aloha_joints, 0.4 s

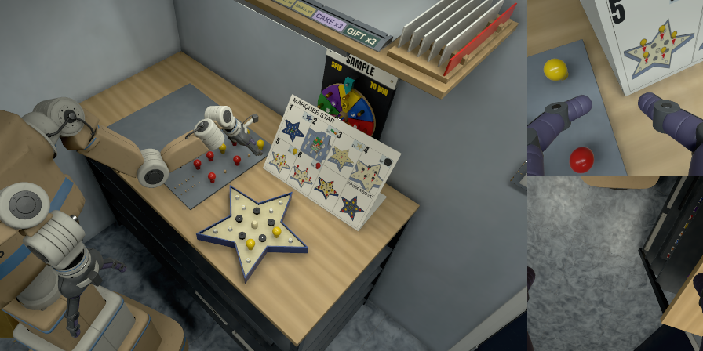R joints 128 -8 -99 79 -84 40 86, 347 -21 364, 0 0 -100, 0 100 0, 126, tips 0 -74 146, 0 74 147. L joints 27 17 48 84 40 -78 48, 361 708 114, 35 42 -84, 77 -63 1, 37, tips 0 27 146, 0 -27 146. Torso joints 626. Base. Camera 777 -189 1158, -25 58 -77, 91 41 1
[0.472, 0.301, 0.831, 1.458, 0.690, -1.354, 0.829, 0.30, 0.000, 0.027, 0.146, 0.000, -0.027, 0.146, 2.242, -0.134, -1.727, 1.376, -1.464, 0.694, 1.495, 1.00, 0.000, -0.074, 0.146, 0.000, 0.074, 0.147, 0.626, 0.000, 0.000, 0.000]

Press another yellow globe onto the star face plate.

[0.614, 0.461, 1.056, 1.039, 0.513, -1.071, 0.874, 0.30, 0.000, 0.026, 0.146, 0.000, -0.027, 0.146, 2.242, -0.132, -1.726, 1.379, -1.464, 0.694, 1.496, 1.00, 0.000, -0.074, 0.146, 0.000, 0.074, 0.147, 0.626, 0.000, 0.000, 0.000]
